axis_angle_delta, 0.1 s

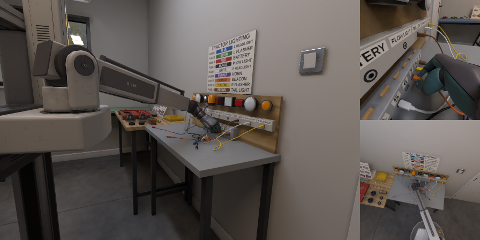R 733 415 821, 62 13 -78, 21 -98 1, 0, tips 13 42 120, 16 62 122, 7 32 71, -8 28 65, -16 31 56. Base. Camera 258 -610 1074, 21 96 -17, 98 -21 2

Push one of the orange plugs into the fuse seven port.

position: 0.6 0.1 -0.2; rotation: 0.25 -0.23 0.94 0.6; gripper: 0.0; thumb: 0.6 2.6 -1.4; index: 0.6 -3.3 -1.4; middle: 0.0 0.0 0.0; ring: 0.0 0.1 -0.2; little: 0.0 0.0 0.1
base: 0.0 0.0 0.0
